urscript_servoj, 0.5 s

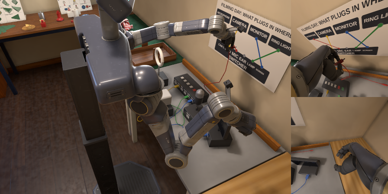R joints 43 32 -10 123 25 -111 30, 443 -330 362, 24 35 -90, 82 -57 0, 29, tips 15 25 124, 23 69 126, 6 69 125, -10 40 66, -21 39 60. L joints 10 90 -69 64 34 -89 85, 689 67 447, 28 -12 -95, -81 -57 -17, 0, tips 16 -35 106, 19 -56 108, 7 -45 62, -10 -43 56, -22 -42 51. Torso joints 731. Base. Camera -101 -713 1011, 26 70 -67, 93 -36 -1
servoj([0.7448, 0.5522, -0.1791, 2.1513, 0.4415, -1.9377, 0.5249]) # right
rq_move(178) # right
set_thumb([0.015, 0.025, 0.124]) # right
set_index([0.023, 0.069, 0.126]) # right
set_middle([0.006, 0.069, 0.125]) # right
set_ring([-0.010, 0.040, 0.066]) # right
set_little([-0.021, 0.039, 0.060]) # right
servoj([0.1684, 1.5663, -1.2039, 1.1234, 0.6016, -1.5610, 1.4752]) # left
rq_move(254) # left
set_thumb([0.016, -0.035, 0.106]) # left
set_index([0.019, -0.056, 0.108]) # left
set_middle([0.007, -0.045, 0.062]) # left
set_ring([-0.010, -0.043, 0.056]) # left
set_little([-0.022, -0.042, 0.051]) # left
set_torso([0.731])
set_base([0.000, 0.000, 0.0000])

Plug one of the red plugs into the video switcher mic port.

servoj([0.7446, 0.5551, -0.1785, 2.1507, 0.4426, -1.9398, 0.5261]) # right
servoj([0.2414, 1.6137, -1.1440, 1.3881, 0.6616, -1.8304, 1.5796]) # left
rq_move(255) # left
set_thumb([0.019, -0.046, 0.102]) # left
set_index([0.021, -0.043, 0.100]) # left
set_ring([-0.010, -0.042, 0.056]) # left
set_little([-0.022, -0.042, 0.050]) # left
set_base([0.000, 0.000, 0.0003])
